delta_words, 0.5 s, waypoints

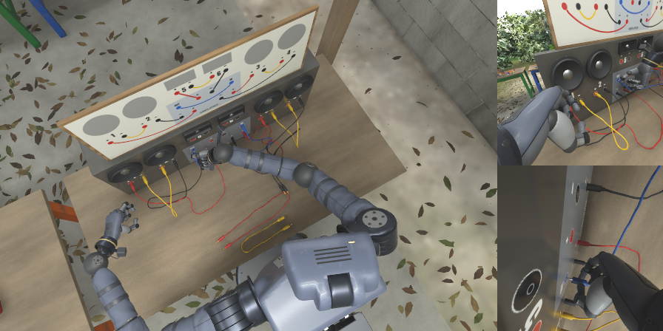R -235 1221 400, -93 37 6, 38 92 10, 0, tips 15 37 105, 19 56 108, 7 45 62, -10 43 56, -22 42 51. L -422 1150 155, 43 81 40, 26 31 -91, 12, tips 17 -28 106, 17 -66 108, 7 -44 74, -10 -40 66, -21 -39 60. Base. Camera 1355, 0 96 29, 100 0 0

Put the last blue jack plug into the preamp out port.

R down 1 away 1 tipaway 0t506524484i505476482m500500500r500500500l500500500 L away 1 close 1t500500500i500500500m500500500r500500500l501500500 B500500500
